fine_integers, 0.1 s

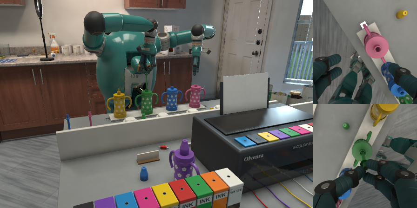R 293 -42 251, -5 -7 -100, -96 -27 7, 0, tips 0 -7 145, 12 9 147, -12 4 145. L 342 266 222, 1 0 -100, 67 -74 1, 75, tips 0 47 145, 12 -46 147, -12 -45 147. Base. Camera 1288 -659 491, -78 53 -35, 56 83 0
29308,-4188,25117,24370,-18433,55,0,0,-717,14509,1151,927,14682,-1152,352,14484,34232,26628,22217,29244,11354,88,7501,0,4660,14546,1151,-4564,14652,-1152,-4538,14679,0,0,0

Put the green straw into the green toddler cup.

29309,-4186,21517,24390,-18438,49,0,0,-88,14216,1152,-134,14213,-1151,221,14428,34234,26627,22213,29243,11355,84,7569,0,4747,14543,1151,-4600,14652,-1151,-4541,14675,3,8,1
